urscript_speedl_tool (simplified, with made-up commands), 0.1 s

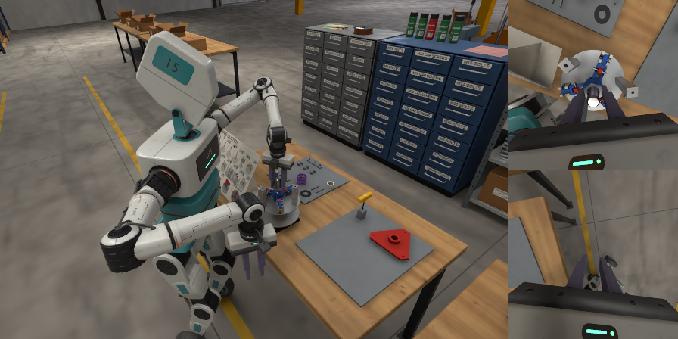R -35 761 577, 0 100 0, -96 0 -27, 30. L 69 814 1071, 0 100 0, 90 0 -45, 40. Base. Camera 1789, -3 56 83, 100 5 0

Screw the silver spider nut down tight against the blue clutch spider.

right: speedl(in_tool([0.000, 0.000, 0.000, 0.00, 0.00, 0.00]), a=5)
right: rq_move(195)
left: speedl(in_tool([0.001, -0.001, 0.047, 0.00, 0.00, 0.00]), a=5)
left: rq_move(198)
set_base([0.000, 0.000, 0.00])
